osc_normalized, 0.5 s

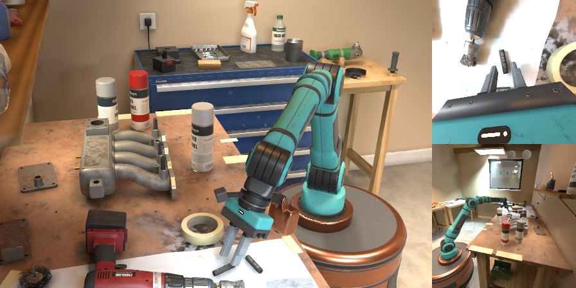R 623 791 916, 38 18 -91, 44 -90 0, 29. Base. Camera 819 1645 1614, -16 -88 -44, -99 17 2

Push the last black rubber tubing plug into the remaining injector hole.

[0.004, 0.000, -0.078, 0.000, 0.000, 0.000, 0.48, 0.000, 0.000, 0.000]
